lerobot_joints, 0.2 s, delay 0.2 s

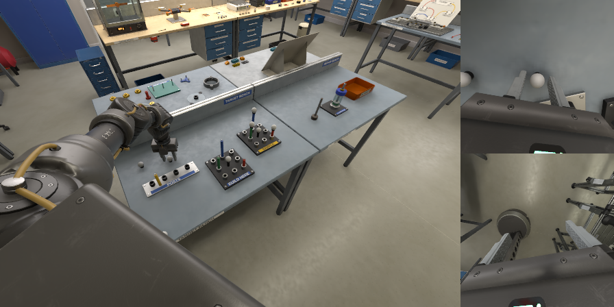R joints -24 120 15 119 -65 18 133, 391 -498 374, 0 0 -100, 0 -100 0, 110. L joints 65 45 -120 32 -45 27 -51, 496 631 21, 0 0 -100, 57 -82 0, 44. Torso joints 934. Base. Head 32 49. Camera 117 41 777, 56 35 -75, 52 -85 0
{"right_j1.pos": -24.4, "right_j2.pos": 120.5, "right_j3.pos": 15.0, "right_j4.pos": 118.8, "right_j5.pos": -65.5, "right_j6.pos": 18.0, "right_j7.pos": 133.3, "right_grip.pos": 100, "left_j1.pos": 64.8, "left_j2.pos": 44.7, "left_j3.pos": -120.3, "left_j4.pos": 32.1, "left_j5.pos": -44.6, "left_j6.pos": 26.6, "left_j7.pos": -51.3, "left_grip.pos": 40, "t1.pos": 934.1, "forward.pos": 0.0, "left.pos": 0.0, "turn_left.pos": 0.0, "pan.pos": 31.5, "tilt.pos": 48.7}

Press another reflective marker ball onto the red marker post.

{"right_j1.pos": -24.4, "right_j2.pos": 120.4, "right_j3.pos": 15.0, "right_j4.pos": 118.9, "right_j5.pos": -65.5, "right_j6.pos": 18.0, "right_j7.pos": 133.3, "right_grip.pos": 100, "left_j1.pos": 64.8, "left_j2.pos": 44.7, "left_j3.pos": -120.3, "left_j4.pos": 32.2, "left_j5.pos": -44.5, "left_j6.pos": 26.5, "left_j7.pos": -51.3, "left_grip.pos": 4, "t1.pos": 934.1, "forward.pos": 0.0, "left.pos": 0.0, "turn_left.pos": 0.0, "pan.pos": 31.5, "tilt.pos": 48.7}
